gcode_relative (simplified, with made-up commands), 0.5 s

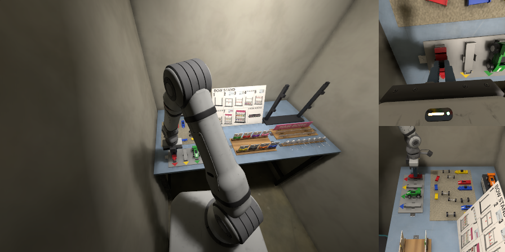R 426 222 849, -1 0 -100, 8 -100 0, 11. Base. Head -3 48. Camera 3 146 1563, 67 -3 -74, -5 -100 0

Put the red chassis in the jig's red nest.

G91 G1 X-1.8 Y1.7 Z-0.8 A-0.4 B1.5 C0.3 S0.1
